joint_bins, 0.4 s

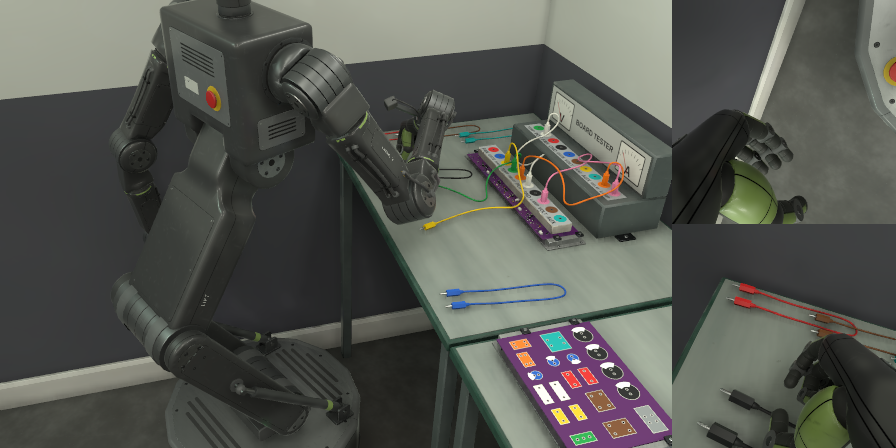R joints 29 16 -34 93 53 -75 -9, 452 -13 833, -22 18 -96, 63 78 0, 12, tips 18 28 107, 18 66 108, 6 44 74, -10 40 66, -21 39 59. L joints -34 11 -1 44 9 -29 37, -161 304 438, -69 -32 -65, -40 -58 71, 36, tips 15 -21 124, 21 -72 126, 4 -73 125, -12 -73 122, -27 -75 109. Torso joints 445. Base. Camera -649 -1121 1668, 52 65 -55, 77 -63 -1

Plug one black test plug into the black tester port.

121 126 125 132 121 133 132 32 128 128 128 128 128 128 128 128 128 128 128 128 128 128 128 128 128 128 128 128 128 128 97 128 128 128 128 128 128 128 128 128 128 128 128 128 128 128 128 128 128 128
